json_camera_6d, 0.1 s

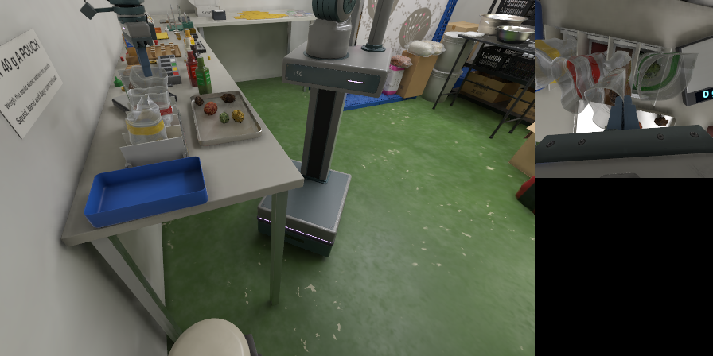R -337 -299 680, -3 76 65, -57 -55 61, 1. Base. Camera 1236, 0 -75 -66
{"arm": {"position": [-0.337, -0.299, 0.680], "rotation": [-0.820, 0.356, -0.448, -0.572, -0.549, 0.610], "gripper": 0.001}, "base": [0.000, 0.000, 0.000]}

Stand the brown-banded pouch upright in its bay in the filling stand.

{"arm": {"position": [-0.347, -0.296, 0.680], "rotation": [-0.770, 0.502, -0.393, -0.632, -0.516, 0.579], "gripper": 0.002}, "base": [0.000, 0.000, 0.000]}
